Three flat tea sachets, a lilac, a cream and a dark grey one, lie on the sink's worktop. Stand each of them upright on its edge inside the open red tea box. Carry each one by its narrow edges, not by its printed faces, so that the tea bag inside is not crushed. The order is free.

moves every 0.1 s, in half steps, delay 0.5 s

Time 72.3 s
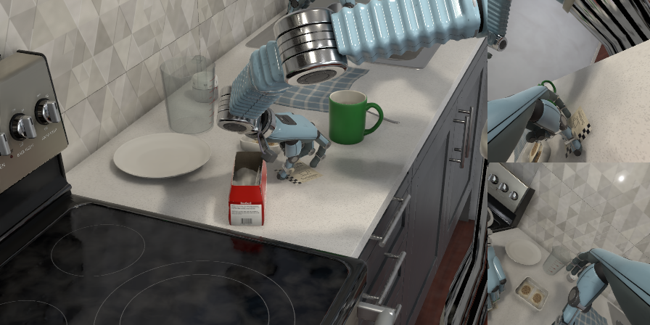C528 R541626635500600500409500542108t516523626i525655627m507655627r489656622l472656603e620590680 L526687603486597522417501444032t516450628i516372627m507431581r490437571l479440562e525597524

L512500494502494501500t499497500i500503501m501501496
L527502488503490502500
L543502480506484505500i500501500r499500500
L556504473507480508500m500502498r499500501l501500501
L566504470508476509500t499499500r499500502
L570502468509476507500m500501499r500500502l501500502
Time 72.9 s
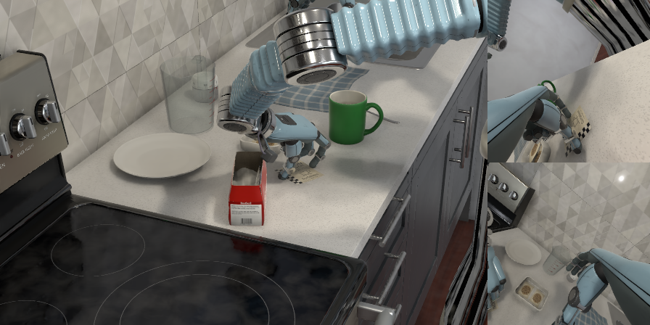C528 R541626635500600500409500542108t516523626i525655627m507655627r489656622l472656603e620590680 L526687602486597522417500444028t517447628i516374627m507430578r491437565l479439557e525596524

L570502468509476507500i500500501m501501500r500500502l501500502
L572504470508474509500r500500502
L572504470508474509500l501500501
L572504470508476509500i501500500m500501500r500500501l501500501
L565504472505478509500
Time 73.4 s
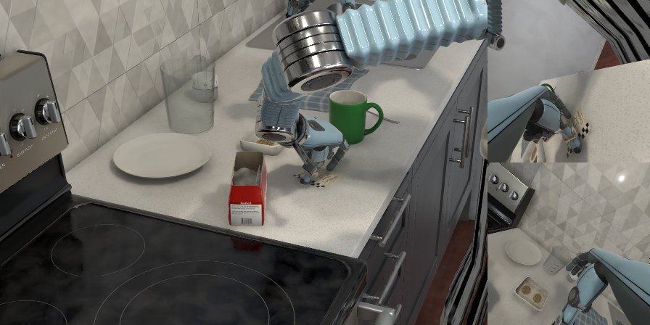C528 R541626635500600500409500542108t516523626i525655627m507655627r489656622l472656603e620590680 L538687597476594524428499431027t517446628i516375627m507431578r490437566l479439558e525593508

L557502476504478508500r500500501
L545502482502482507500
L533502487504488505500
L518502494
Lm500501500
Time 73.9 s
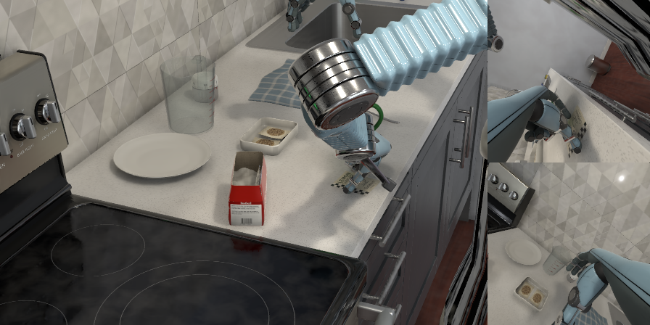C528 R541626635500600500409500542108t516523626i525655627m507655627r489656622l472656603e620590680 L556687589463590524446500416027t517447628i515375627m507431579r491437569l479440560e531600492

hold
hold
L500500500t499501500i500499500l501500501
L500496500t500507500i500494501m501500501r500500501
L500480500500500503500t500513499i500488500m501500502r500500502l500500501
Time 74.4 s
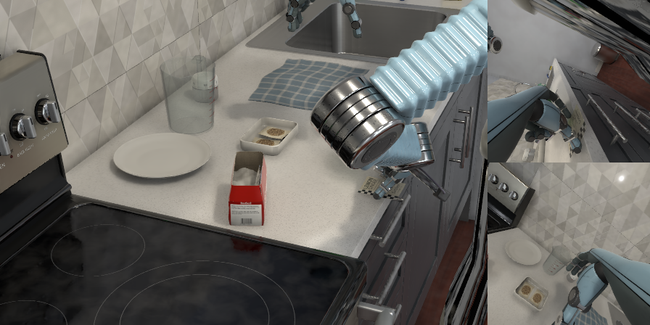C528 R541626635500600500409500542108t516523626i525655627m507655627r489656622l472656603e620590680 L566687585455587521459500409027t517446628i516374627m507431580r491437570l480440561e538608485

L502468497501500506500t499513499i500488500l500500501
L507472491508500516500
L511484483515502529500
L513494477518502539500e546540454
L512498474521500544500e554546456
L513500477521500544500
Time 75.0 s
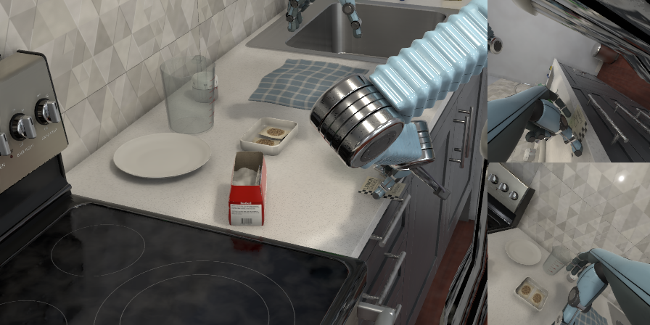C528 R541626635500600500409500542108t516523626i525655627m507655627r489656622l472656603e620590680 L566685585454586521458500409037t517453628i516368628m507431581r491437571l479440562e537607485

L512502479519500540500
L509502482515500532500
L507502488512500524500
L503500492505500514500
hold
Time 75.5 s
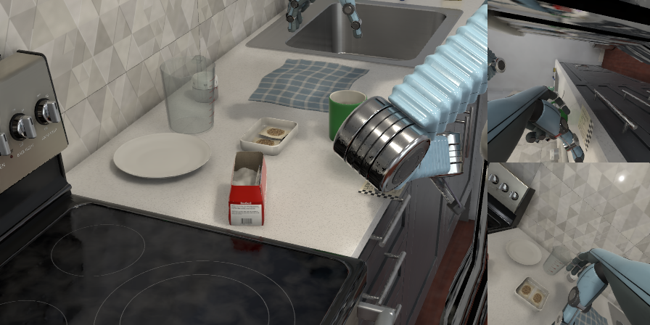C528 R541626634500600500409500542108t516523626i525655627m507655627r489656622l472656603e620590680 L567680580433567531458500409049t516462627i516361628m507431582r491437572l479440563e546613476

L500500500
hold
Lt510492501i506492500
Lt510489501i506487497
Lt510483502i507487496
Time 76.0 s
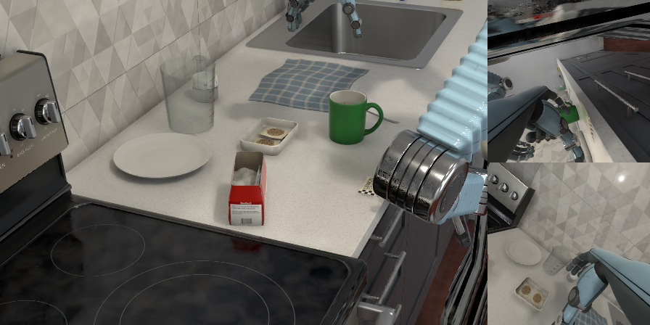C528 R541626635500600500409500542108t516523626i525655627m507655627r489656622l472656603e620590681 L569679577418542538458500409049t516462627i516361628m507431582r491437572l479440563e556620470

Li504490497
Lt502491501
Lt501492500i501496500
Lt501492500i501496500
Lt500494500i500496500
Lt500495499i500496499
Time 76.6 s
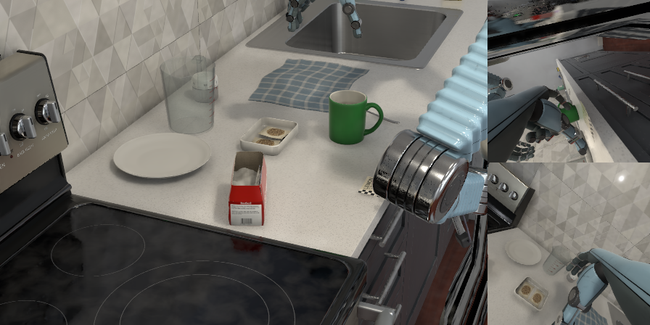C528 R541626635500600500409500542108t516523626i525655627m507655627r489656622l472656603e620590681 L569679577418543538458500409044t526450629i523348625m507431582r491437572l479440563e556620470

Lt500496499i500495499
Li500495499
Lt500499500
hold
Lt500502501
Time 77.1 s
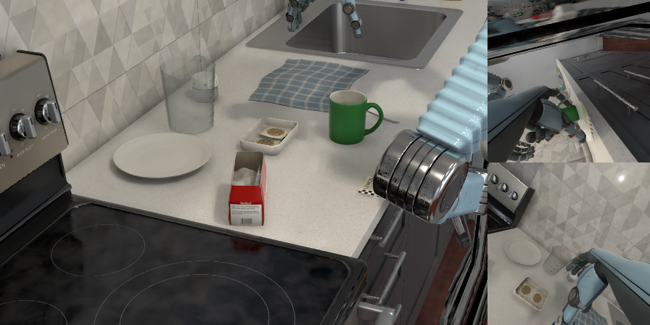C528 R541626635500600500409500542108t516523626i525655627m507655627r489656622l472656603e620590681 L569679577418543538458500409034t529436630i525339624m507431582r491437572l479440563e556620470

L500508503496502502500
L502516504492502504500t500502500
L500524503t500499500
L500528500t500499500
L500524500499500502500t500502500
L502518501t500499500
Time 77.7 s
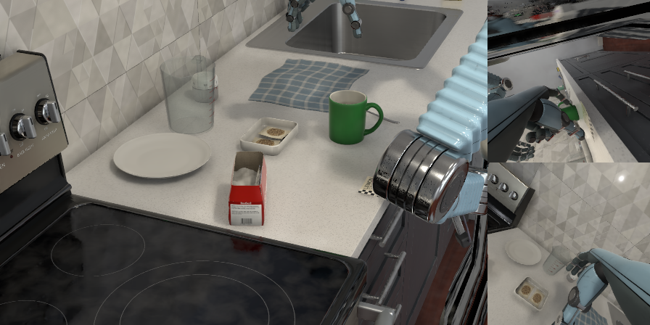C528 R541626635500600500409500542108t516523626i525655627m507655627r489656622l472656603e620590681 L569679577418543538458500409034t529433629i525333623m507431582r491437572l479440563e556620470

L500510500t500499500
L500504500t500501500
Lt500499500
Lt500499500
Lt500493499i500505503
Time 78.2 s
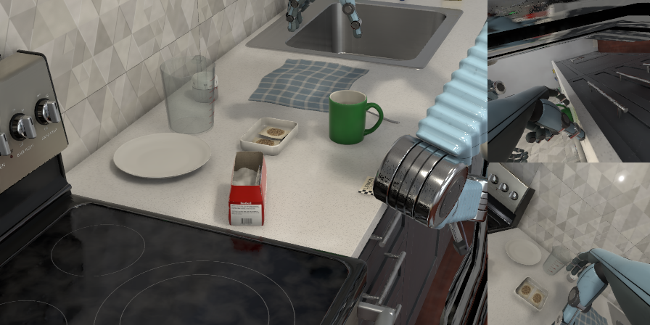C528 R541626634500600500409500542108t516523626i525655627m507655627r489656622l472656603e620590680 L569685577417542537457495410035t529434630i525333623m507431582r491437572l479440563e556623472

Li501505503
Lt500495499i501505503
Lt501494498i501505502
Lt501494498
Li500503501
Lt499501500i499503501
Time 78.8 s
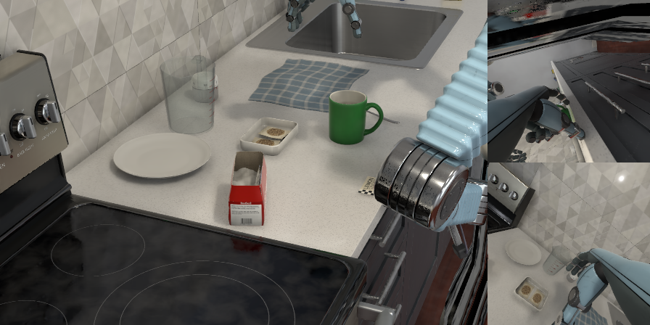C528 R541626635500600500409500542108t516523626i525655627m507655627r489656622l472656603e620590680 L569687577417542537457495410032t529431629i525334624m507431582r491437572l479440563e557624472

Lt499501500i499504501
Li499503501
Lt500499500i500501501
hold
Lt501499500
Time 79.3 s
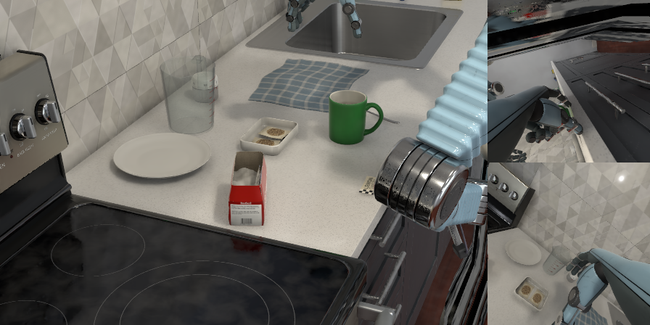C528 R541626635500600500409500542108t516523626i525655627m507655627r489656622l472656603e620590680 L569687577417542537457495410020t530423627i526341627m507431582r491437572l479440563e557624472

hold
L500498500
L489484504e485488503
L478466508500502497500
L464442510496506489500
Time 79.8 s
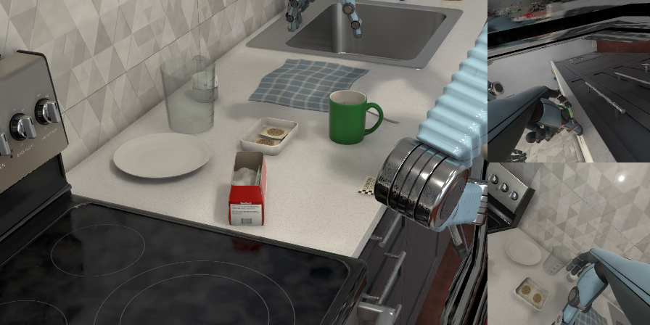C528 R541626635500600500409500542108t516523626i525655627m507655627r489656622l472656603e620590680 L569687577417542537457495410021t529424627i526343628m507431582r491437572l479440563e557624472

L457416510490510480500
L453394509484516472500e432360496
L452388506480518467500e437334507
L448404502481512465500
L442422500480504467500
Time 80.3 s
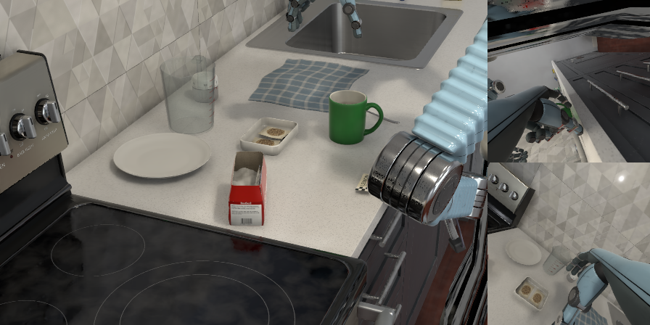C528 R541626635500600500409500542108t516523626i525655627m507655627r489656622l472656603e620590680 L567683578418543538456495410021t530424627i526343628m507431582r491437572l479440563e554621472

L436436498479498466500
L418454492476488459500
L400472485474478452500
L388486481475470450500
L386498477477466452500
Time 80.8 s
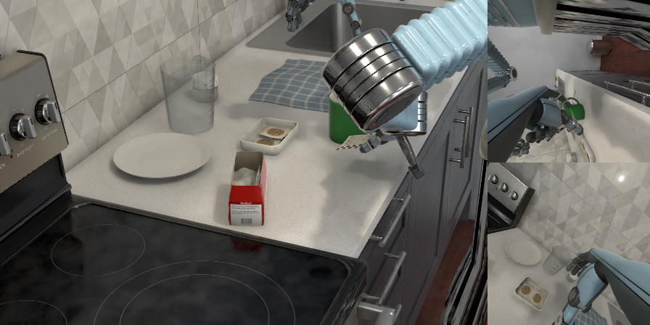C528 R541626635500600500409500542108t516523626i525655627m507655627r489656622l472656603e620590680 L555659580437567539444495417021t530424627i526343628m507431582r491437572l479440563e539585472

L388504474478466453500
L388506474483468454500e478496548
L394506476487470455500e476526534
L407508476490472457500e477544523
L429506478493478467500e483542515
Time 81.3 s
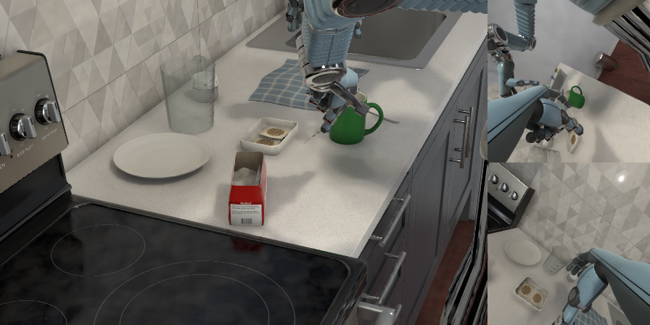C528 R541626635500600500409500542108t516523626i525655627m507655627r489656622l472656603e620590680 L533648576467593516454499411021t530424627i526343628m507431582r491437572l479440563e536556482

L452506483496484476500e487538510
L478502493
L494502498
hold
hold
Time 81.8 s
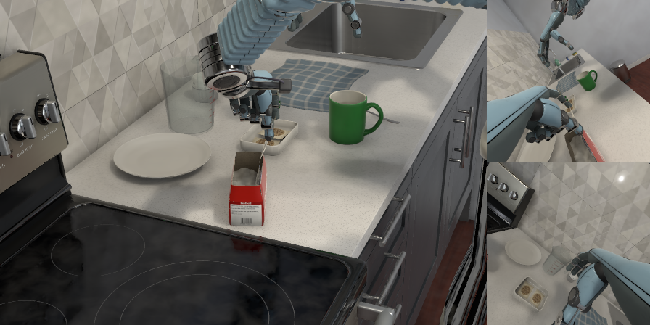C528 R541626635500600500409500542108t516523626i525655627m507655627r489656622l472656603e620590680 L506650569510600498481500402021t530424627i526343628m507431582r491437572l479440563e530557493

L501516498500498503500
L501532498499498504500
L503548500
L500556500
L500554500502500501500
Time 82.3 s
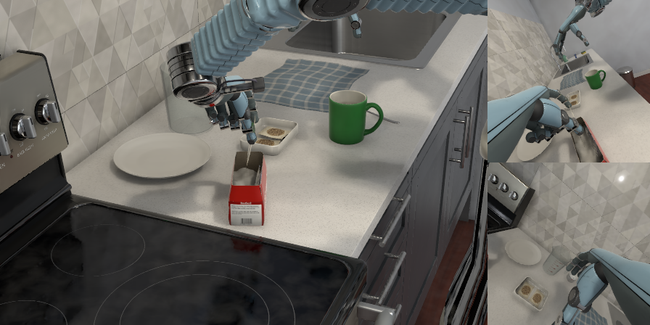C528 R541626635500600500409500542108t516523626i525655627m507655627r489656622l472656603e620590680 L500650567521598498488500401021t530424627i526343628m507431582r491437572l479440563e529562495

L500546500
L502536501
L500528500
L501524498
L501520498
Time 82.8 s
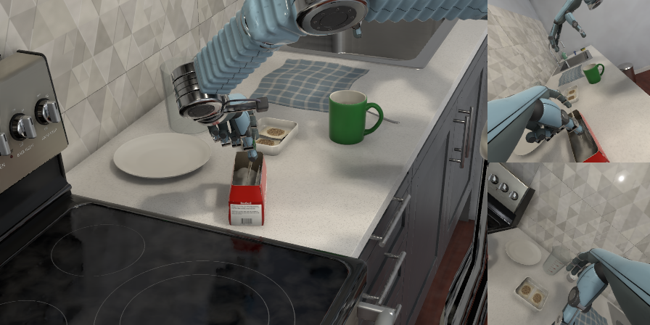C528 R541626635500600500409500542108t516523626i525655627m507655627r489656622l472656603e620590680 L501660567519598497489499401021t530424627i526343628m507431582r491437572l479440563e527568496

L500516500
L500512500
L502506501
hold
hold
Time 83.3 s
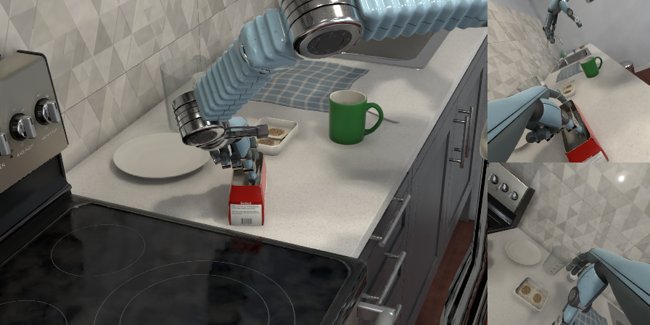C528 R541626635500600500409500542108t516523626i525655627m507655627r489656622l472656603e620590680 L500670567519598498489500401021t530424627i526343628m507431582r491437572l479440563e526576497

hold
Lt500503501i500497499
Li500496498
Li500496498
Lt500503501i500499499
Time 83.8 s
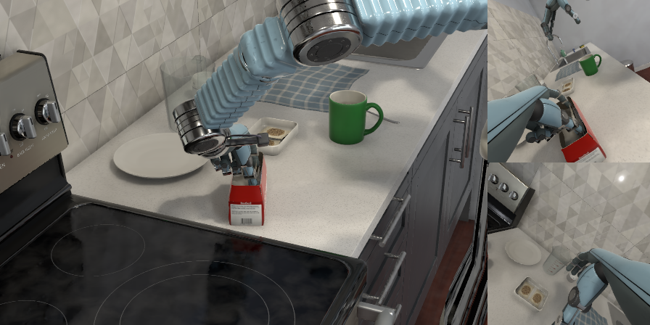C528 R541626635500600500409500542108t516523626i525655627m507655627r489656622l472656603e620590680 L500673567518598498489500401021t530424627i526343628m507431582r491437572l479440563e526578498

hold
Lt500503501
hold
hold
hold
L500476500t500499499
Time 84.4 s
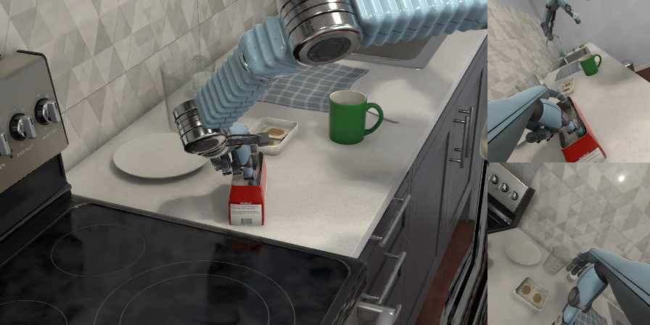C528 R541626635500600500409500542108t516523626i525655627m507655627r489656622l472656603e620590680 L500673567518598498489500401026t530427628i526339626m507431582r491437572l479440563e526578498

L500448500
L500420497t500502500
L497406488500496503500t499505501i499499499
L486406459499484512500t499504501
L480416428498472519500t500501500
L474430409499464524500
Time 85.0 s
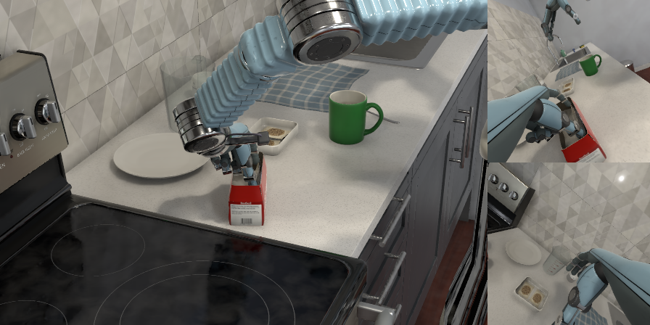C528 R541626635500600500409500542108t516523626i525655627m507655627r489656622l472656603e620590680 L500671567518598498489500401029t529430629i526339626m507431582r491437572l479440563e526577497

L471442404498462526500e584468398
L472448410495462526500e583486410
L471452420492464524500e579488427
L478462437492472519500e561492451
L484474455495480514500t500499500e542498469
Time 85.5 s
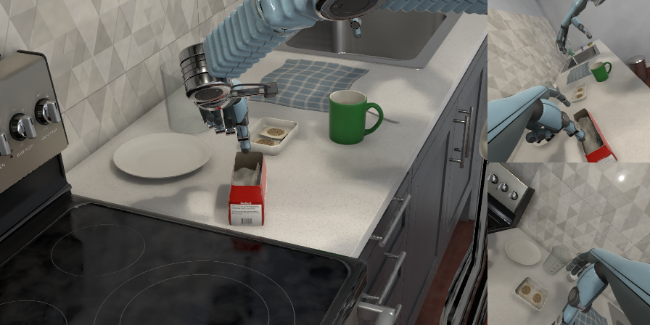C528 R541626635500600500409500542108t516523626i525655627m507655627r489656622l472656603e620590680 L497648559510600499501499400033t529434629i525339625m507431582r491437572l479440563e535558484

L490486477e519500485
hold
L498500499497500500500t500499500
hold
L502500501
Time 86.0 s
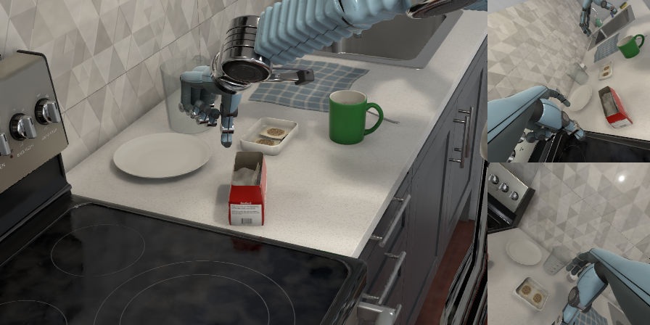C528 R541626634500600500409500542108t516523626i525655627m507655627r489656622l472656603e620590681 L489634535487599494535499406032t529433629i525338625m507431582r491437572l479440563e556553461

hold
hold
hold
hold
hold
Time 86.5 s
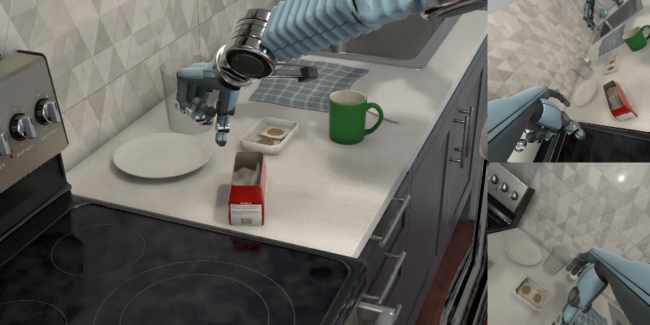C528 R541626635500600500409500542108t516523626i525655627m507655627r489656622l472656603e620590680 L487632532485598491539498408030t529431629i525338625m507431582r491437572l479440563e558552460

hold
hold
hold
hold
hold
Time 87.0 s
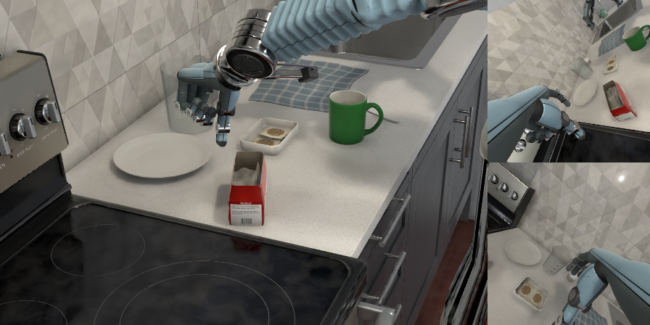C528 R541626635500600500409500542108t516523626i525655627m507655627r489656622l472656603e620590680 L487632532485598491539498408030t529431629i525338625m507431582r491437572l479440563e558552460

hold
hold
hold
hold
hold
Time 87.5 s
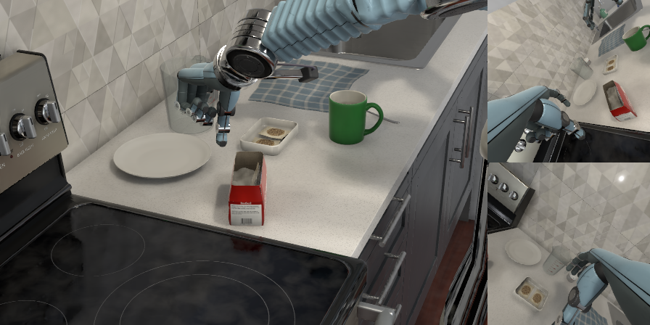C528 R541626635500600500409500542108t516523626i525655627m507655627r489656622l472656603e620590680 L487632532485598491539498408030t529431629i525338625m507431582r491437572l479440563e558552460

done
